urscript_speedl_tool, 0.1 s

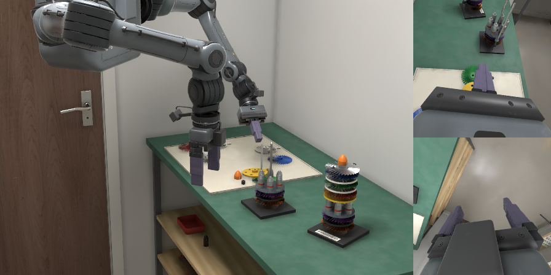R 0 584 1405, 0 100 0, -38 0 -92, 94. L 186 728 2075, 21 65 -73, -96 0 -28, 0. Base. Camera 893, 0 33 94, 100 0 0

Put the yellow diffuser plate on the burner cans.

speedl(in_tool([0.000, 0.000, 0.000, 0.00, 0.00, 0.00]), a=5) # right
rq_move(0) # right
speedl(in_tool([-0.185, -0.010, 0.020, -0.29, 0.00, 0.24]), a=5) # left
rq_move(169) # left
set_base([0.000, 0.000, 0.00])
